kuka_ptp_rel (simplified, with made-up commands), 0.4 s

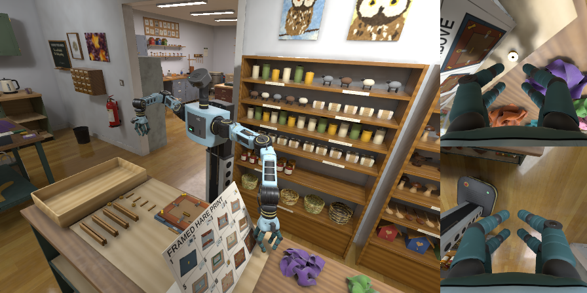R joints 47 105 -37 131 -76 91 -81, 322 -371 213, 0 0 -100, 38 -92 0, 12, tips 18 -14 131, 19 14 131, -19 14 131, -19 -14 131. L joints 85 92 -103 57 -85 64 115, 329 750 72, 10 18 -98, -86 50 0, 28, tips 18 22 131, 19 -23 131, -19 -22 131, -19 22 131. Torso joints 721. Base. Camera 898 1031 787, -63 -65 -42, -73 69 4

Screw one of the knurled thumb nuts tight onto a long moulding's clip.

R: PTP_REL {A1 0.06, A2 0.17, A3 -0.09, A4 0.07, A5 0.07, A6 -0.11, A7 -0.07}
R: GRIP(11.6)
L: PTP_REL {A1 -4.63, A2 -3.35, A3 -3.24, A4 -3.51, A5 5.85, A6 -6.08, A7 -0.73}
L: GRIP(28.2)
